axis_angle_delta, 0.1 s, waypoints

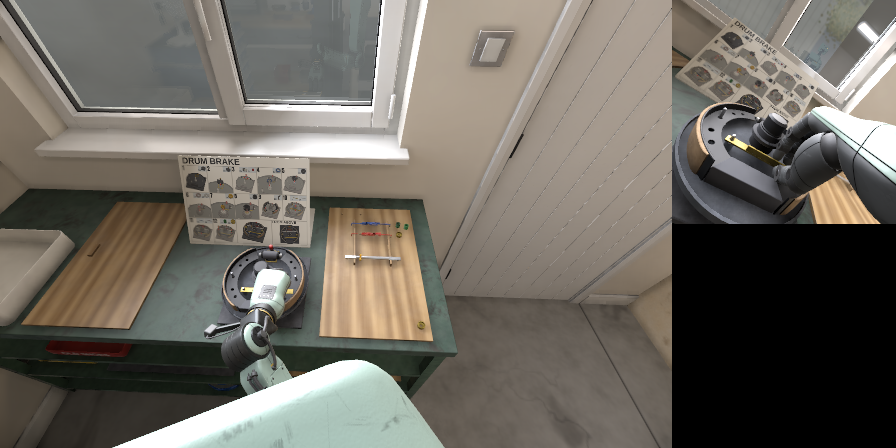R 34 510 81, 14 38 -92, 43 81 40, 8, tips 20 42 148, 31 68 150, 9 72 150, -14 51 68. Base. Head 70 48. Camera 57 74 804, 23 63 -74, 94 -34 0

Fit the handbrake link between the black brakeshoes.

position: 0.0 0.0 0.5; rotation: -0.79 -0.52 -0.32 0.6; gripper: 0.9; thumb: 0.0 -0.1 0.1; index: 0.0 0.1 0.0; middle: 0.0 0.1 0.0; ring: 0.0 -0.1 0.1
base: 0.0 0.0 -0.1
head: -0.3 0.0
